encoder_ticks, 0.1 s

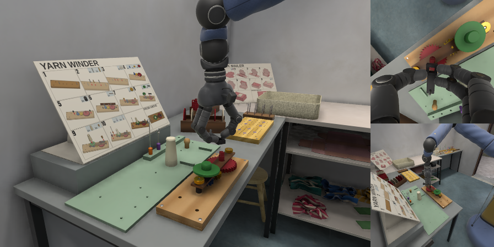R joints -5 118 -10 114 -69 17 69, 505 -698 110, -7 -6 -100, 68 73 -9, 17, tips 0 -22 160, 15 18 160, -15 16 160. Torso joints 568. Base. Camera 320 -13 373, 38 -88 -29, -92 -39 0
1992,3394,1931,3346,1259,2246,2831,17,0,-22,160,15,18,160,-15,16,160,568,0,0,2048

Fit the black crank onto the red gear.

1995,3378,1923,3357,1255,2233,2891,2,0,-13,155,15,12,157,-15,11,158,568,0,0,2048
